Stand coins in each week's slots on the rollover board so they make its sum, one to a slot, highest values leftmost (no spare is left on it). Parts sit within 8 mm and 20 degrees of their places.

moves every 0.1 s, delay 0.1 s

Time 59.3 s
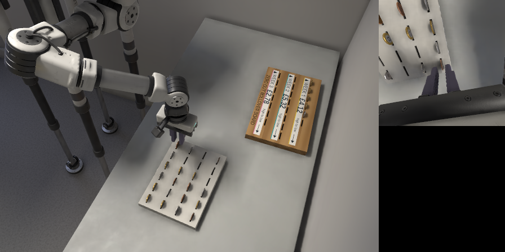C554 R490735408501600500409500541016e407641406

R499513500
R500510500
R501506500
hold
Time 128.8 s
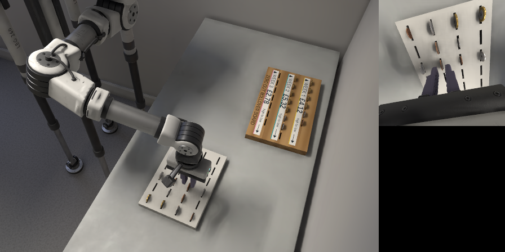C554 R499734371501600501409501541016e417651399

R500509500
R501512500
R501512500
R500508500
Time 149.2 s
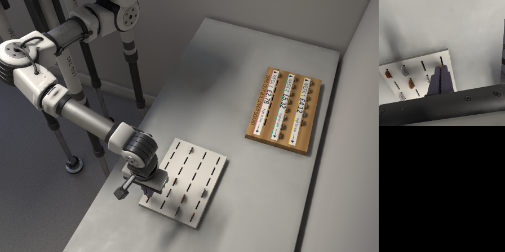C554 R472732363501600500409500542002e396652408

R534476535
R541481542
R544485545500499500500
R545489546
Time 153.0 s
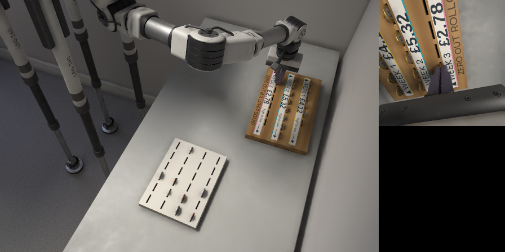C554 R579738475501600501406501535002e510654422

hold
hold
R500501500500499500514
hold
hold
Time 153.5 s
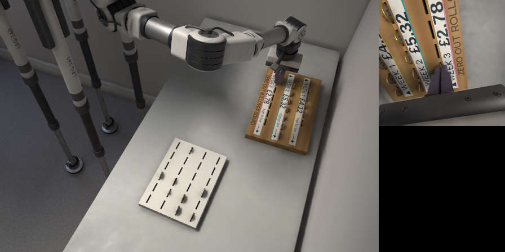C554 R579738475501600501406501535002e510654422

hold
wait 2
R500496500
R500489500
R498481496
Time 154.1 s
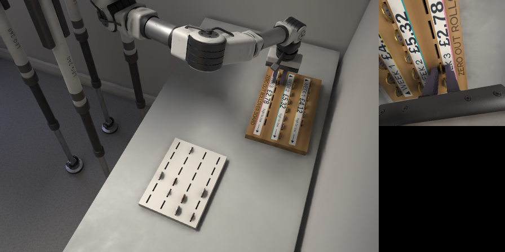C554 R579738475501600501406501535016e510654422

R493475489500501500500
R486473477
R477475464e468486475
R471480453
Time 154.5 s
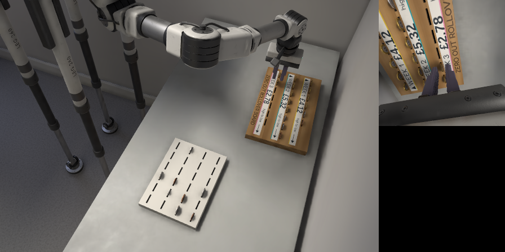C554 R578730472501600501406501535016e505648419

R467485448500501500500
R466490446
R465494446500501501500
R465497445500501501500
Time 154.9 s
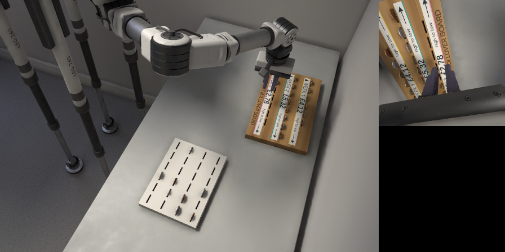C554 R564722450502600501407501536016e486643407

R465498445
R466500446
R466501446500501501500
R466503445e454505490
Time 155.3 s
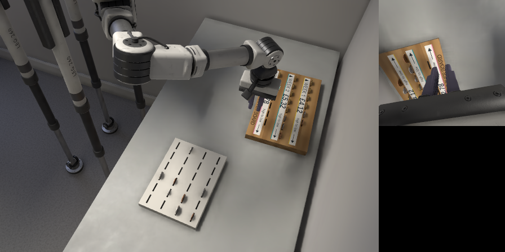C554 R549722428501600501407501537016e465642399

R465504445500501500500
R465505446500501500500
R465506446
R465508446500501501500
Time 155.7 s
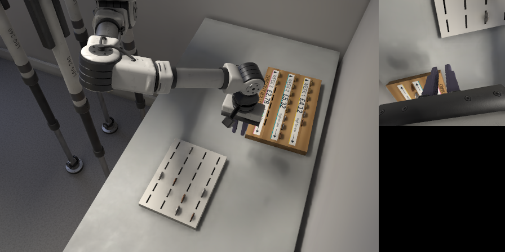C554 R535723406501600501408501538016e447644396

R466510446
R466511448500501500500
R468513450
R472514456499501500500
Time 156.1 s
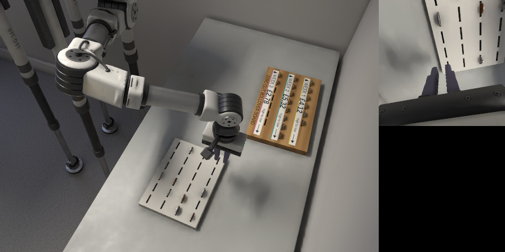C554 R521727384501600501408500540016e434647396

R477515464
R483513474500501500500
R489511483
R495508492
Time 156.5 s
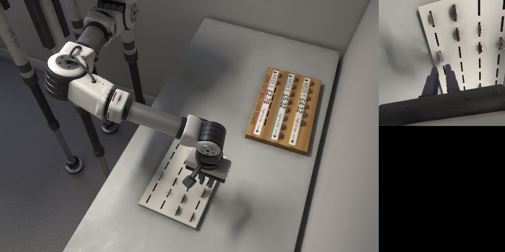C554 R511732368501600501409500540016e428651396

R499504497
R500501499
hold
hold
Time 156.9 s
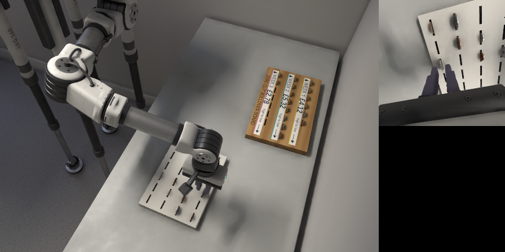C554 R510734366501600501409500541016e427652396

R500505500
R501510500
R501513500
R500511500
hold
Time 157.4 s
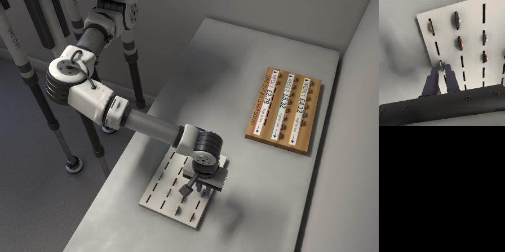C554 R510738366501600501409500541016e428654395

R500502500
hold
hold
R500500500500500500484
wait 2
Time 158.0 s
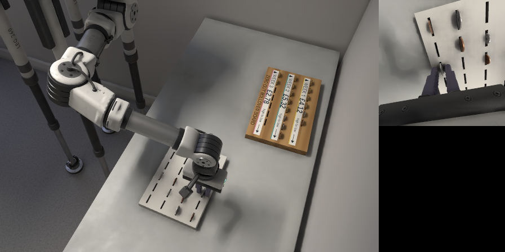C554 R510739366501600501409500541016e428655395

hold
hold
hold
R500496500
R500490500
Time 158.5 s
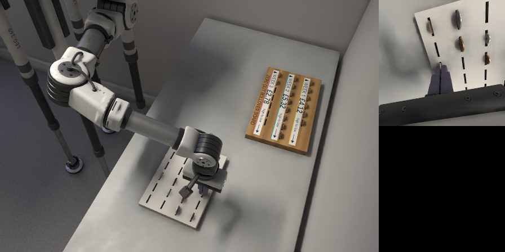C554 R510739366501600501409500541001e428655395

R503482504
R507475511
R515472523e505485502
R524474536e512486501
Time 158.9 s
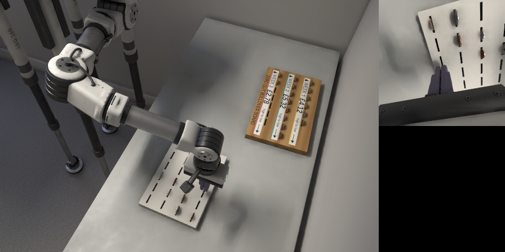C554 R511733368501600501409501541001e428651396

R531480546500499500500
R535485552
R537488555500499500500
R538491556500499500500
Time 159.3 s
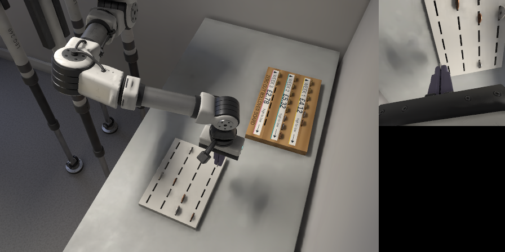C554 R523724385501600501408501540001e435645396

R537495556500499500500
R537497556500499500500
R537499557
R538500557500499500500e547502506
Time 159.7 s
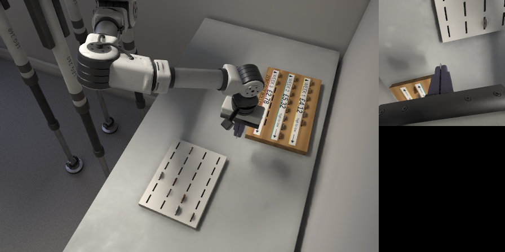C554 R538721408501600500408500539001e450642397

R538502557500498500500
R538503556
R537505556
R537507556501499499500
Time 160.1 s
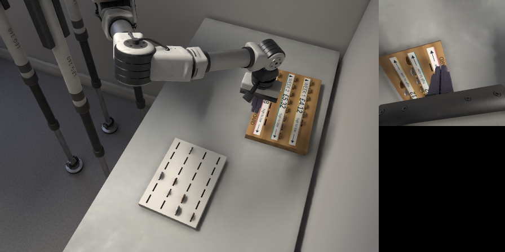C554 R554722432500600500407500537001e471642401

R535509554
R533510551
R529512545500499500500
R524513536
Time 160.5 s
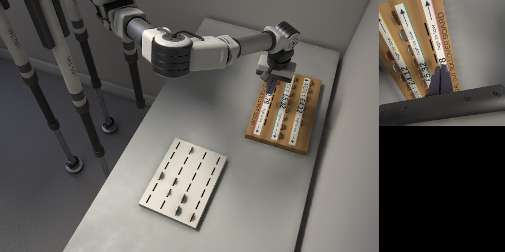C554 R568725454501600501407500536001e491645409

R518513525
R511511516500499499500
R505508509
hold
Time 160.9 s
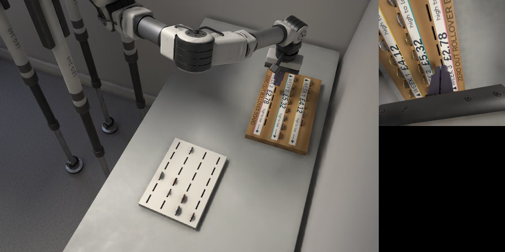C554 R576730465500600501406500535001e502649416

R501500501
hold
hold
R500506499
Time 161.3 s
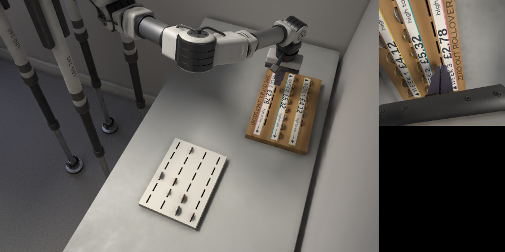C554 R576731466501600501406501535001e503650417

R499512499
R499515499
R500513500
R500510500
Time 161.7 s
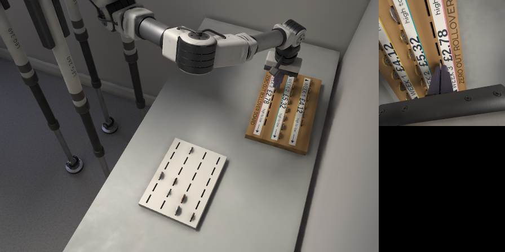C554 R576735466501600501406501535001e504651417

R500508500
hold
R500502500
hold
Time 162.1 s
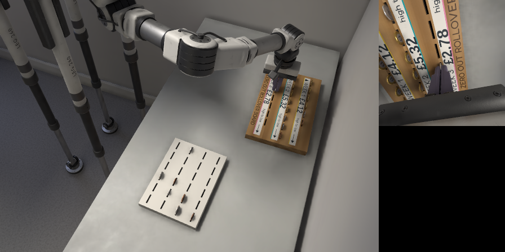C554 R576738466501600501406500535001e504653417

R500500500
R500500500500500500515
hold
hold
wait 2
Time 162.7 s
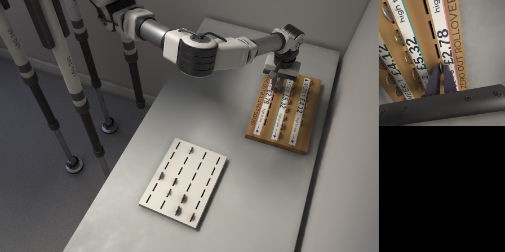C554 R576739466501600501406501535009e504653417

hold
R500498500
R500493500
R499486499
R494478494
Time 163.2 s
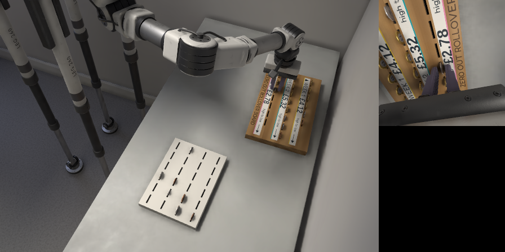C554 R576737466501600501406501535016e504653417

R486473487
R473474477500501500500e469484480
R462479468
R456486463
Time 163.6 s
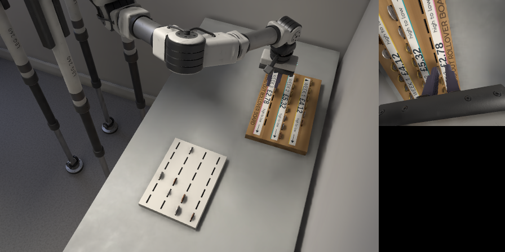C554 R568727459501600501407501536016e497647412

R455491462500501500500
R455495462500502501500
R454498461
R454500461
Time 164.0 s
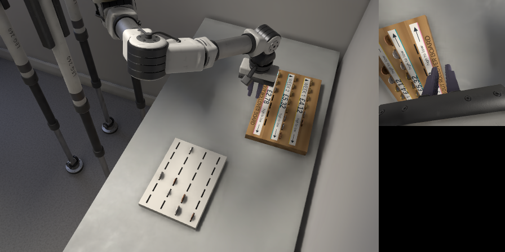C554 R552723446501600501407501537016e475641403

R454501461500501500500
R454503462
R454505462500501501500e444502495
R454507462500501501500
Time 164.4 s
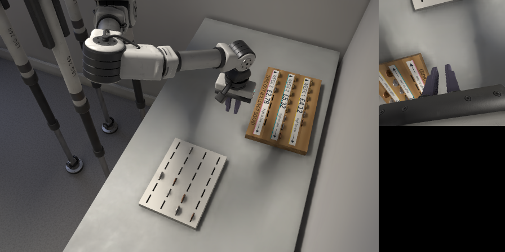C554 R531724428501600501408501538016e452639398

R455509462
R455511462500501500500
R457513464500502500500
R464514469
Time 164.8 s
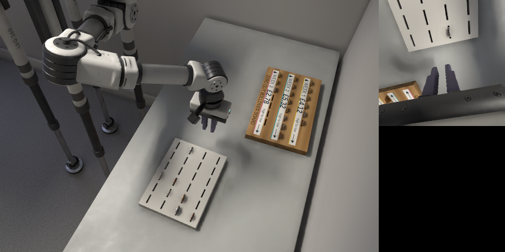C554 R515727415501600501408501539016e429640398

R472514476
R481513484500501501500
R488511490
R495506496
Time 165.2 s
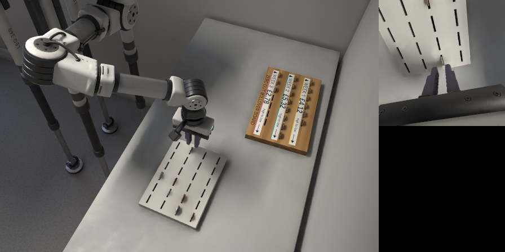C554 R502733404501600501409500541016e417643401

hold
hold
R500500500
R500501500
R500506500
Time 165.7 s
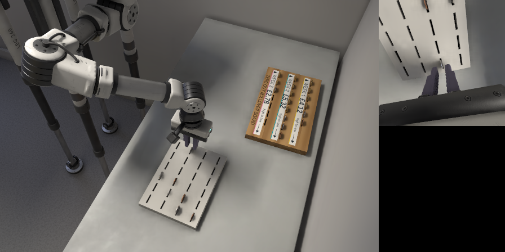C554 R501734403500600501409500541016e416643401

R500511500
R500512500
R500510499
R500506500
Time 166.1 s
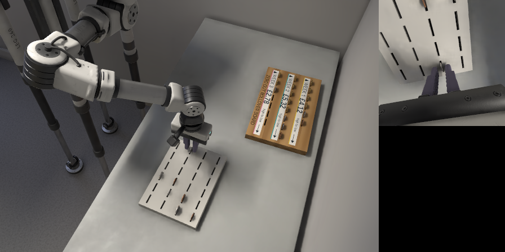C554 R501738403500600501409500541016e417645400

hold
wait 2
R500500500500500500484
hold
hold
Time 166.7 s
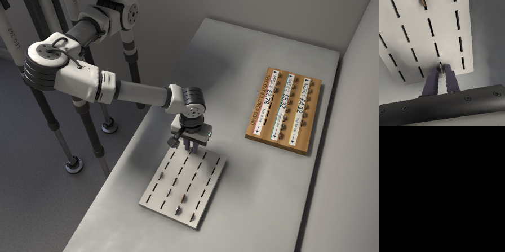C554 R501739403500600501409500541016e417646400

hold
hold
hold
R500496500
R501490500
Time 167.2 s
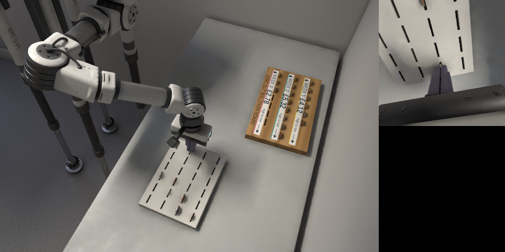C554 R501739403500600501409500541001e417646400

R504482503
R511475508
R522473517500499500500
R535476526
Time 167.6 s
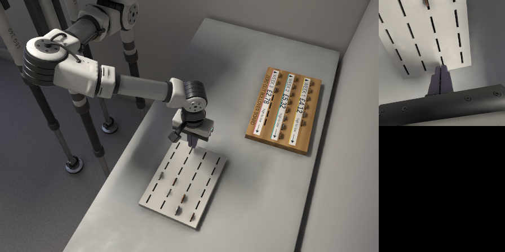C554 R503733404500600501409500541001e418642401

R544481533500498500500e545495492
R550486537
R551491539
R551495539500499500500
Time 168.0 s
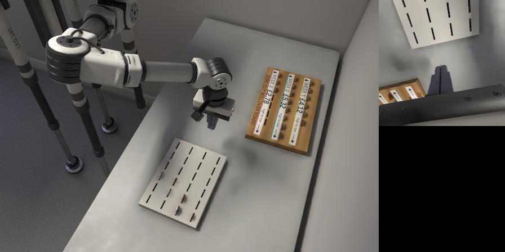C554 R519724417500600501408500540001e435639398

R551497539
R552500539500498499500
R552502539
R552504539
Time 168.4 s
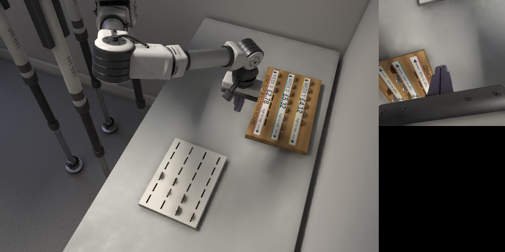C554 R540723433500600501408500538001e460639399

R550506538500499500500
R547509536e554516519
R542511532500499499500
R535513526500499499500
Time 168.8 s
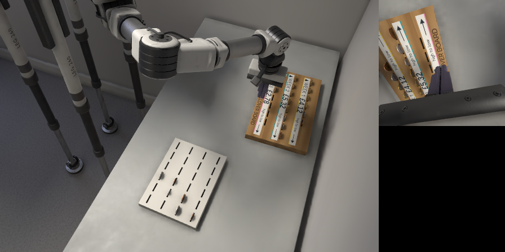C554 R561725448500600501407500537001e484644406

R525512519
R515511512500499499500
R508508506
hold
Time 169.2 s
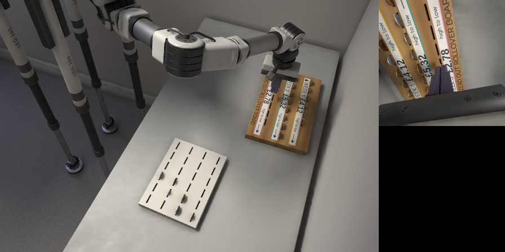C554 R572730457500600501406500535001e497649412

R501501500500500500500
R500500499
hold
R500503499
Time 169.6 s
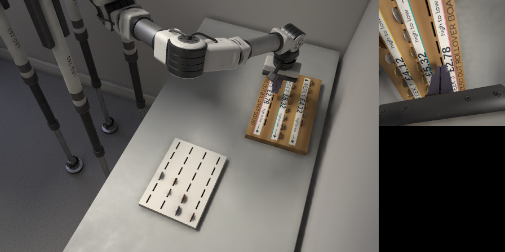C554 R573731457501600501406500535001e497650412

R499509499
R499513500
R499513500
R500511500
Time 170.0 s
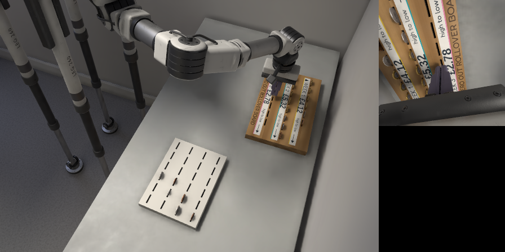C554 R573734457501600501406500535001e498651412

R500509500
R500507500
hold
hold
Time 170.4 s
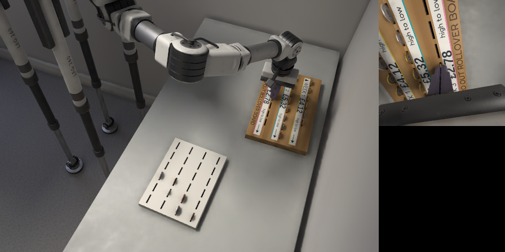C554 R573738457501600501406501535001e498653412

hold
hold
R500500500500500500515
hold
hold
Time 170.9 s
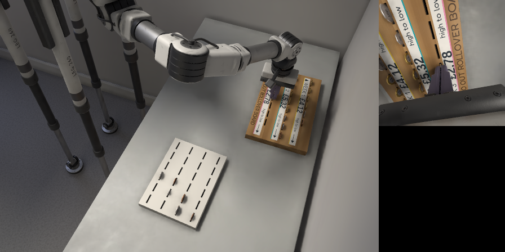C554 R573738457501600501406501535001e498653412

hold
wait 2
R500496500
R500490500
R497481497
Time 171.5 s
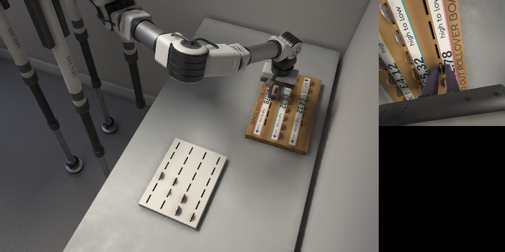C554 R573738457501600501406501535016e498653412

R492475491
R482472480
R470475469
R462480460500501500500
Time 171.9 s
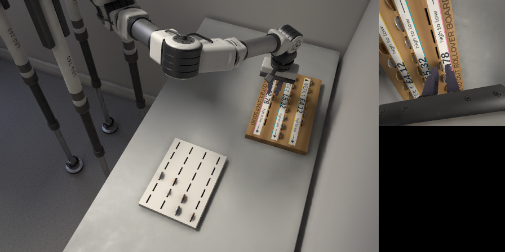C554 R569729453501600501406501535016e493647409

R458486457
R457491456
R457494455500501501500
R457497454e445498487
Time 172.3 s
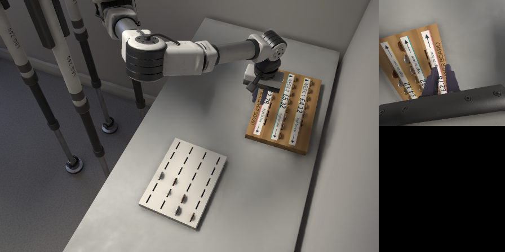C554 R553723437501600501407501536016e472641401

R456498454500501501500
R456500455500501500500
R456501455500501500500
R456503455
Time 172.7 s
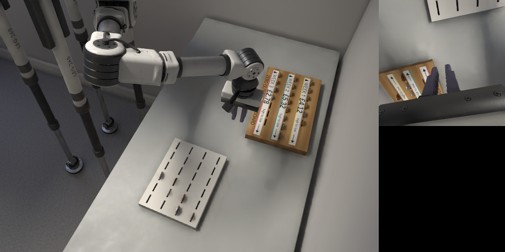C554 R535722418501600501407501537016e449640397

R456504455500501501500
R457505455
R457506455500501501500
R457508456500501500500
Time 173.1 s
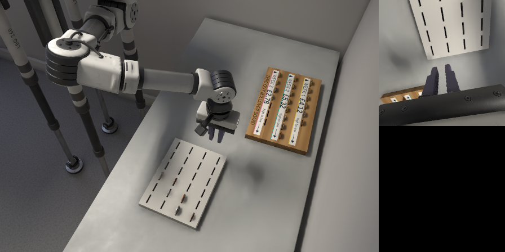C554 R517723399501600501408501538016e429641398

R457509456500501500500
R457511456500501500500e468512507
R459513458500501501500e473513506
R464514463
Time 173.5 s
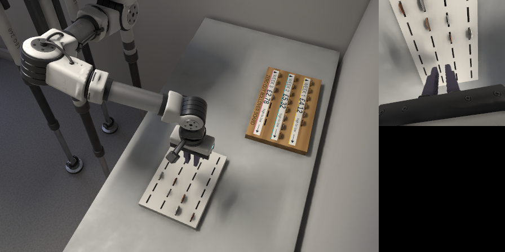C554 R499727381501600501408501540016e414644401

R471514470499501500500
R478513478499501500500
R486512486
R493508492
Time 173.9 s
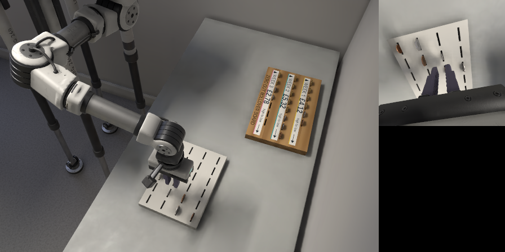C554 R487732368501600501409500541016e407648403

hold
hold
R500500500
hold
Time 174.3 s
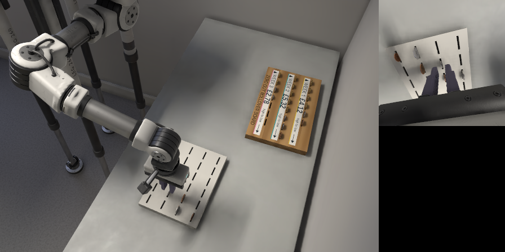C554 R485734366501600500409500541016e406650403

R500503500
R501508500
R501512500
R501512500
R500509500
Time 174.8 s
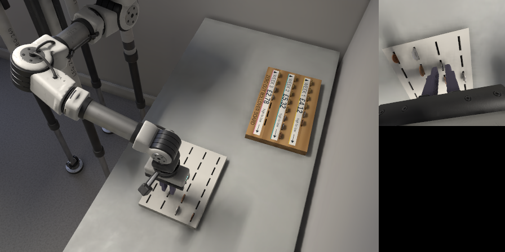C554 R485737366501600500409500541016e407651403

hold
hold
hold
R500499500500500500484
hold
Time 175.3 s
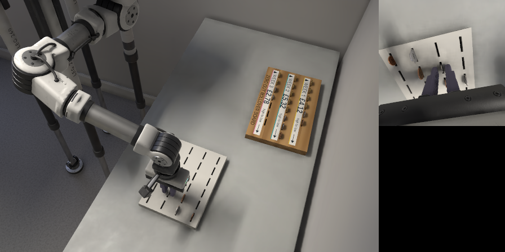C554 R485739366501600500409500541016e407652402

R500500500
hold
hold
hold
R500497500
